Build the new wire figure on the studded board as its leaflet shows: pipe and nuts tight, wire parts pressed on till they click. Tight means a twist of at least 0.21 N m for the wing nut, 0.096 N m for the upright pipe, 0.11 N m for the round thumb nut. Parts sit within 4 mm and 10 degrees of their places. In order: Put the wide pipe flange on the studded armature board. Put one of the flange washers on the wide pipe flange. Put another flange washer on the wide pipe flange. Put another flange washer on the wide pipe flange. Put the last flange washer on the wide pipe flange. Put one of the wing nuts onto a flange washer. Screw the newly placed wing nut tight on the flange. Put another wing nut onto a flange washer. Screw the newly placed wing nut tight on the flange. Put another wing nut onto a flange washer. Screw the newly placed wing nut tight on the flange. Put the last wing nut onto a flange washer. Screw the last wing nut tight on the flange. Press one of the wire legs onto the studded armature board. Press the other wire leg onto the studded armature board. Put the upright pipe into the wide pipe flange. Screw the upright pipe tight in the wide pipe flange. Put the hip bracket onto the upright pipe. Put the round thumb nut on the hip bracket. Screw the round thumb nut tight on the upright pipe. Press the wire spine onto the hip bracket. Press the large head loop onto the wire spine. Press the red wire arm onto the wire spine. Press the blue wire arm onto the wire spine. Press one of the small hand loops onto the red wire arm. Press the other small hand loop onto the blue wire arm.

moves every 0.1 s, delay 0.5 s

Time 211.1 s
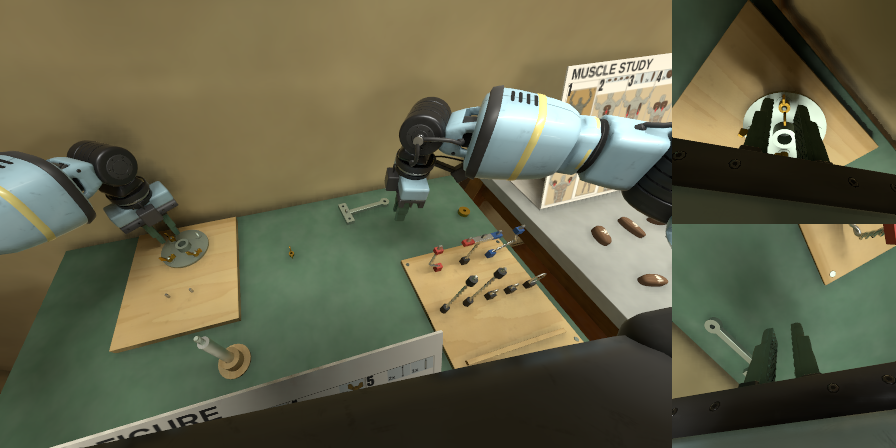C552 R535613343500600500495500400017e600549303 L397627340500600500568500573017e381560266 E490552

L500501500500534500500e500496501
L500501500500549500500
L500501499500553500500
L500501499500553500500
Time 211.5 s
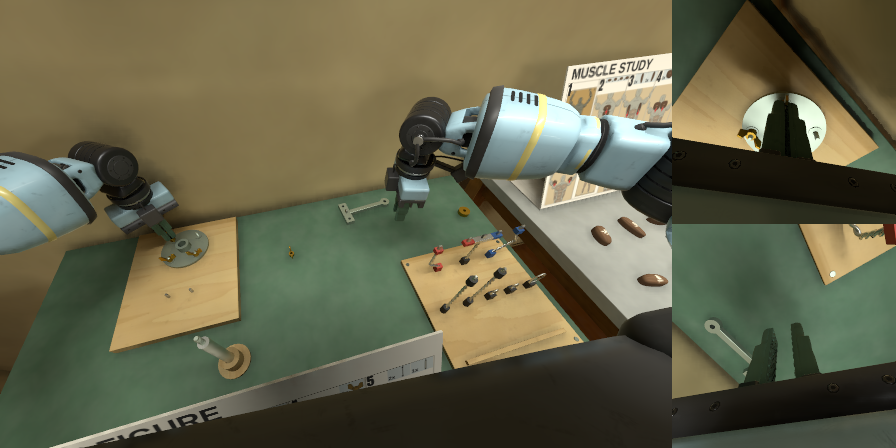C552 R535613343500600500495500400017e600549303 L397628340500600500568500573002e381560266 E490552

L500501499500553500500e500498501
L499501499500554499500
L499501499500554499500
L499501500500553500500e500498501
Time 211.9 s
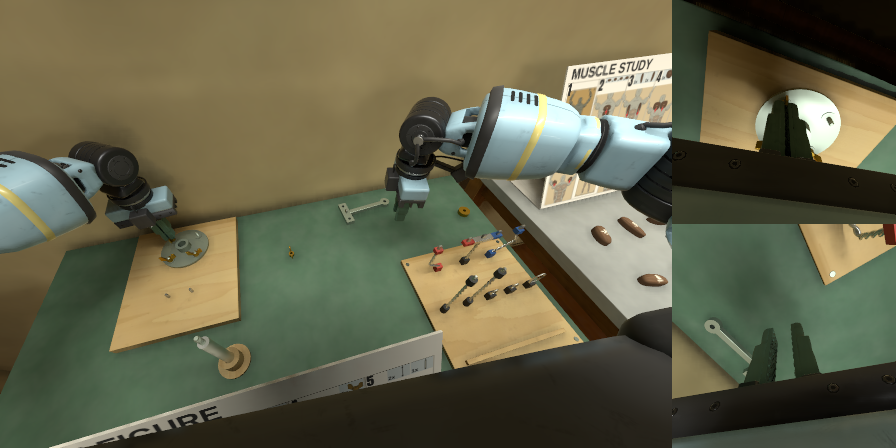C552 R535613343500600500495500400017e600549303 L397628340500600500596500527002e381559266 E490552

L499501500500553500500
L499501500500553500500
L499501500500553500500
L498501500500553499500e500497501
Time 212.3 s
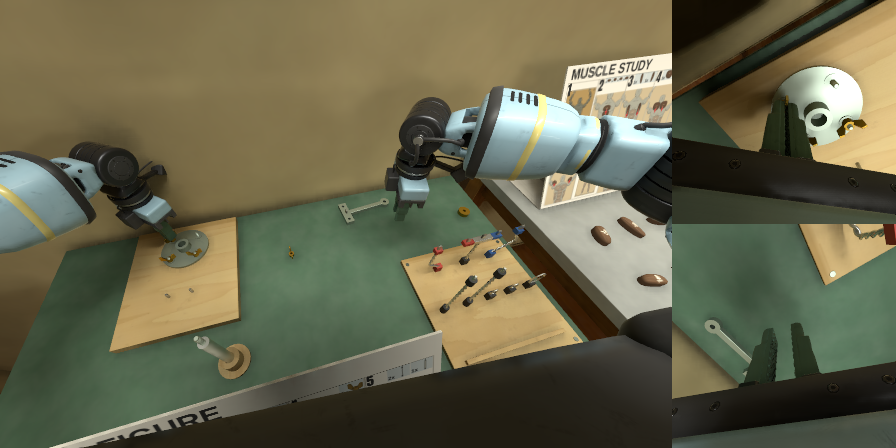C552 R535613343500600500495500400017e600549303 L397628340501600500586500448002e380559266 E490552

L498501500500554499500
L498501500500542499500
L498501501500519500500
L499501501500504500500
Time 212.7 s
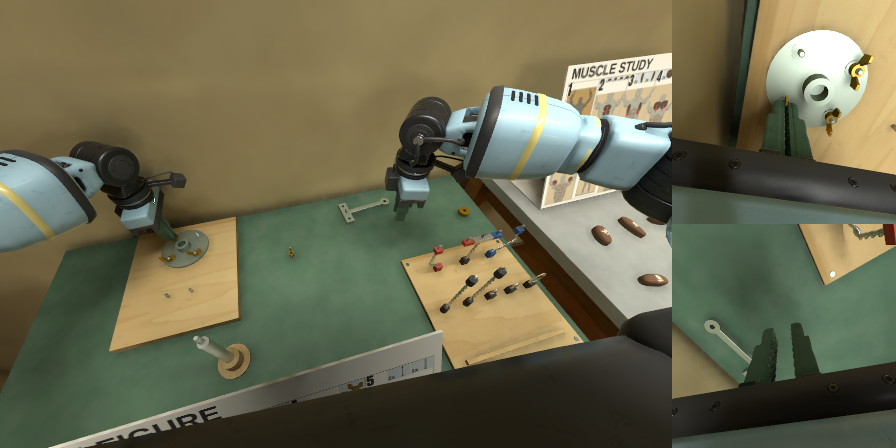C552 R535613343500600500495500400017e600549303 L398628340500600500521500402002e381558266 E490552

hold
hold
L500500500500500500500
hold
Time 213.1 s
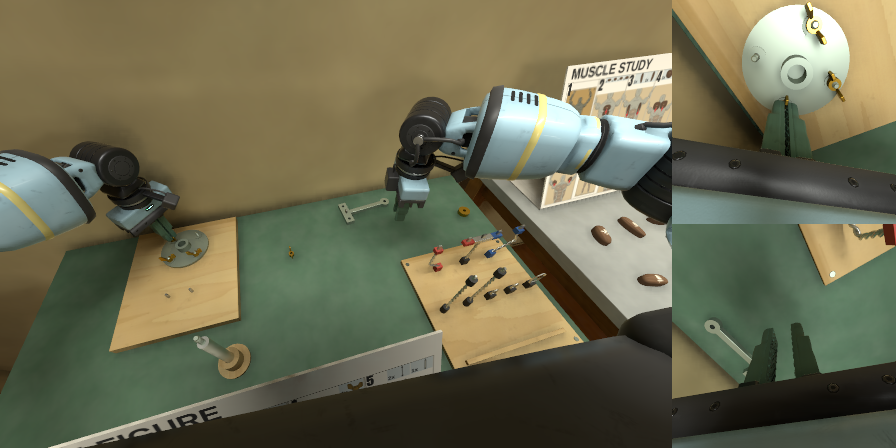C552 R535613343500600500495500400017e600549303 L398628340500600500455500410002e381557266 E490552

hold
hold
L500500500500500500517
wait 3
L500498501500491500506
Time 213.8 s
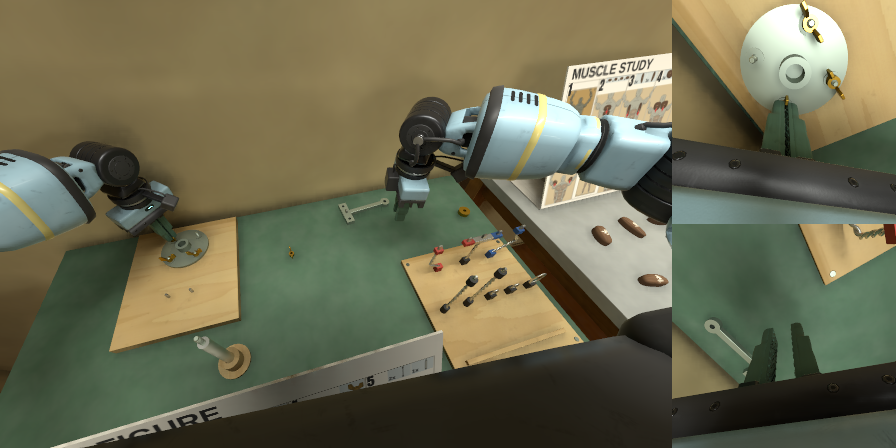C552 R535613343500600500495500400017e600549303 L398628340500600500454500411002e381557266 E490552

L499493501500471500500
L499490501500456501500
L499493500500450501500e499497500
L500498500500449500500e499498499
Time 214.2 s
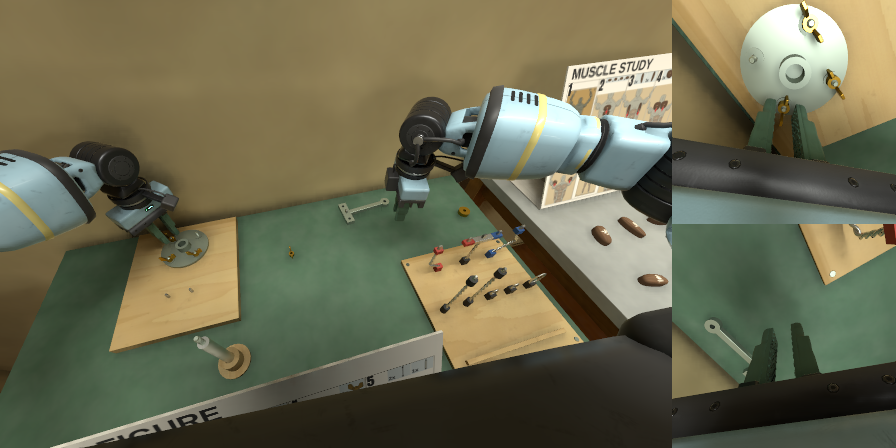C552 R535613343500600500495500400017e600549303 L398628340500600500454500411019e381558266 E490552

L500500500500449500500
L500501500500449501500
L500500500500448501500e500500500
L500500500500449500500
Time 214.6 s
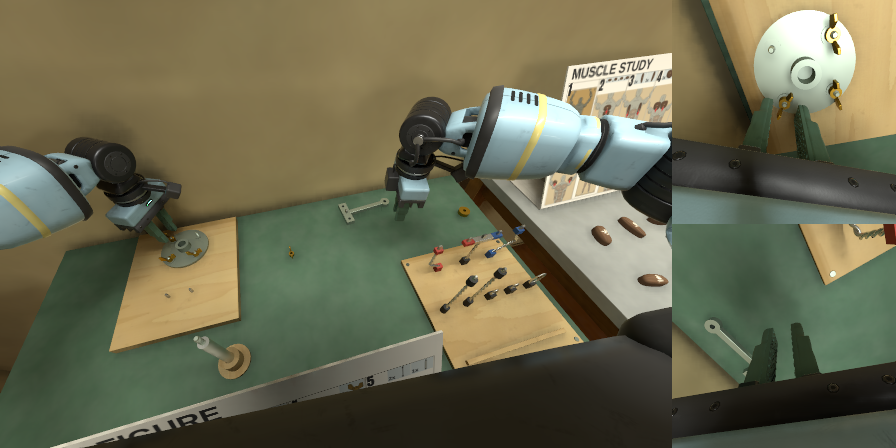C552 R535613343500600500495500400017e600549303 L397625340500600500491500400025e380557266 E490552

L500500500500449500500
L500501500500449500500
L500500500500449501500e500499500
L500499500500449501500
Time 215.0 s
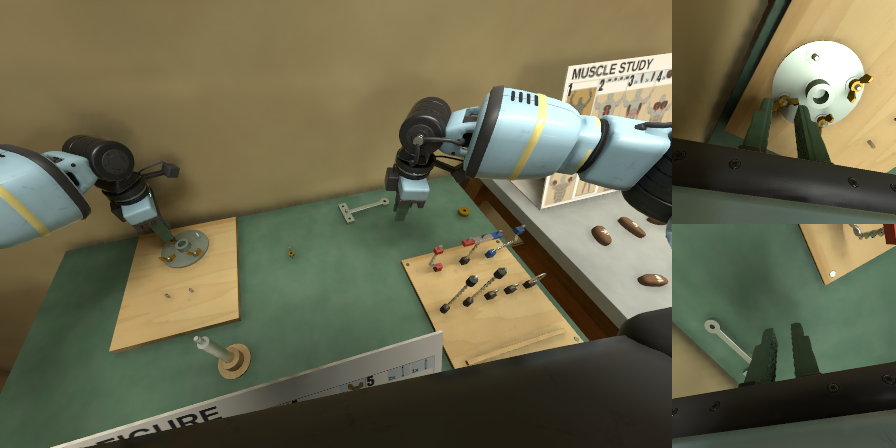C552 R535613343500600500495500400017e600549303 L397625340500600500564500423025e380557266 E490552

L500499500500449500500
L500502499500454500500
L500502500500468500500e500499501
L500504500500482500500
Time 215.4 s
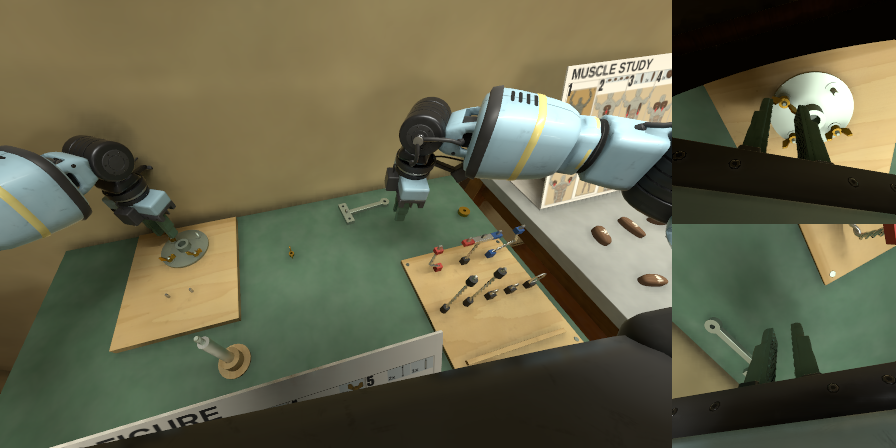C552 R535613343500600500495500400017e600549303 L397625340500600500600500490025e380558265 E490552

L500506500500493500500
L500508500500498500475
L500505500500500500500
hold
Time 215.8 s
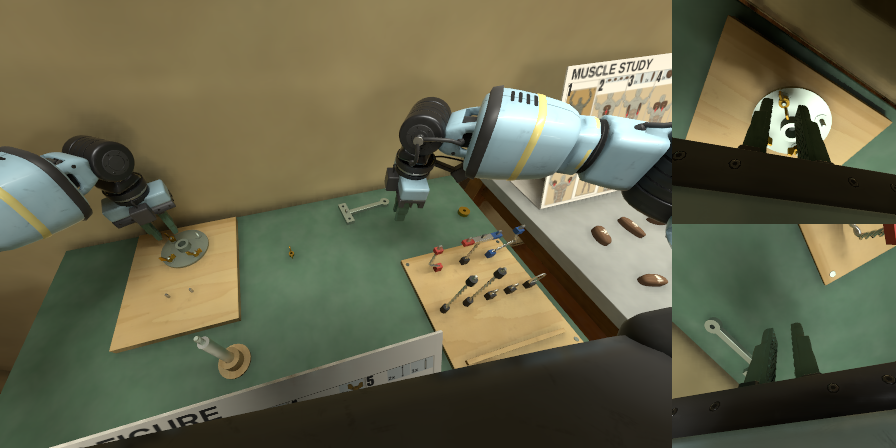C552 R535613343500600500495500400017e600549303 L397625340500600500576500565025e380558265 E490552

hold
L500500500
hold
L500500500500509500500
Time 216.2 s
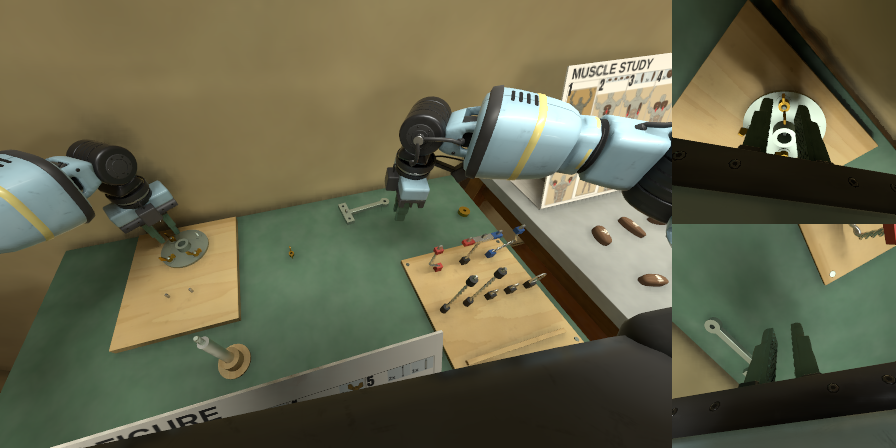C552 R535613343500600500495500400017e600549303 L397627340500600500568500573023e380559266 E490552

L500500500500529500500
L500501500500546500500
L500501500500552500500e500498500
L500501500500554499500
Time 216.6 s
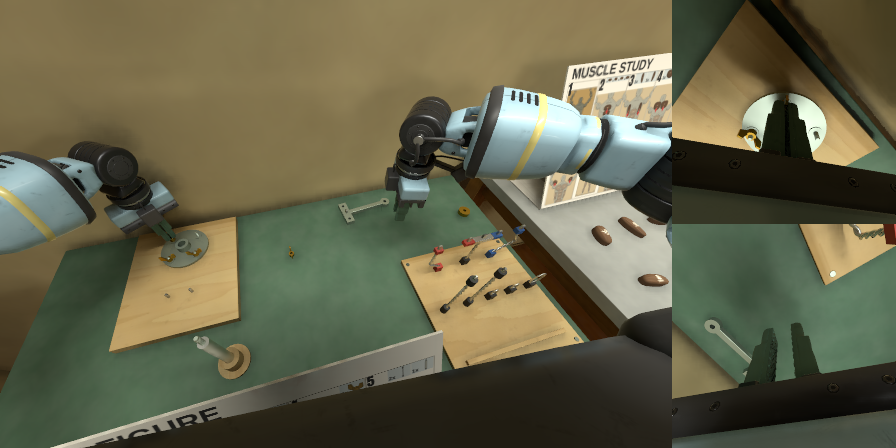C552 R535613343500600500495500400017e600549303 L397628340500600500568500573002e381559266 E490552

L500501500500554499500
L500501500500553500500e500498501
L499501500500553500500
L499501500500554500500
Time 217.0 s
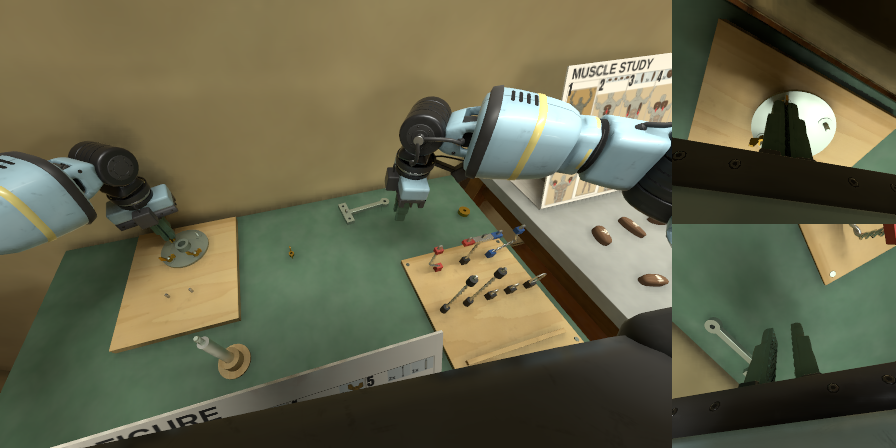C552 R535613343500600500495500400017e600549303 L397628340500600500591500541002e381559266 E490552

L499501500500554500500e500498500
L499501500500553500500
L499501500500553499500
L499501500500553499500e500498500
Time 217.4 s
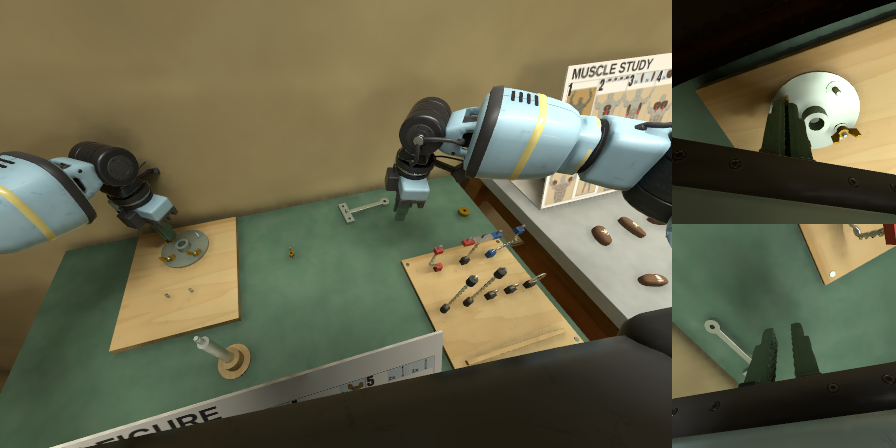C552 R535613343500600500495500400017e600549303 L397628340500600500592500462002e381559266 E490552

L499501500500554499500
L499501501500545499500
L499501501500524499500
hold
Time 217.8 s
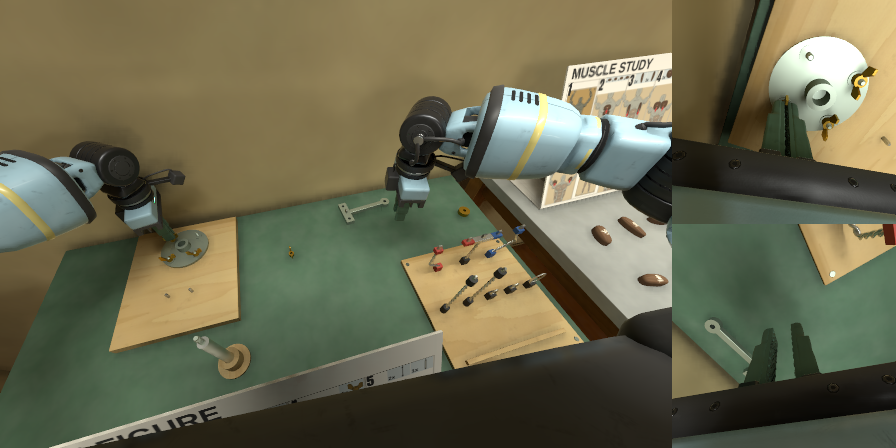C552 R535613343500600500495500400017e600549303 L397628340500600500535500406002e381558266 E490552

hold
L500500500500500500500
hold
hold
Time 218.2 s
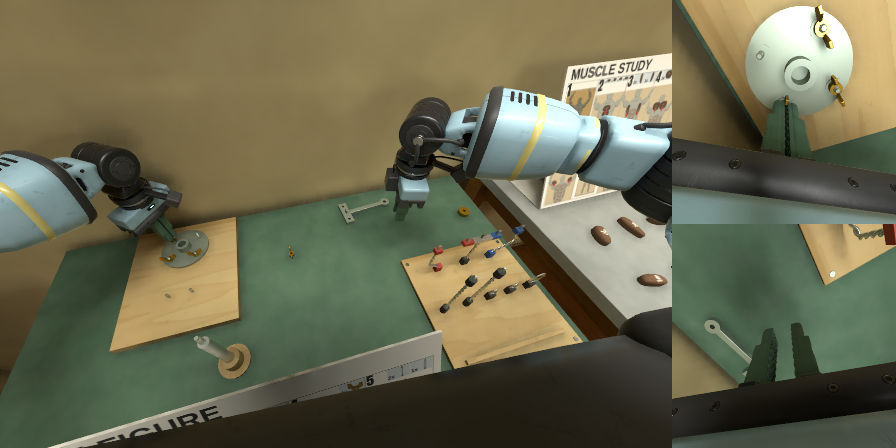C552 R535613343500600500495500400017e600549303 L397628340500600499460499408002e381558266 E490552

hold
L500500501500500500517
hold
hold
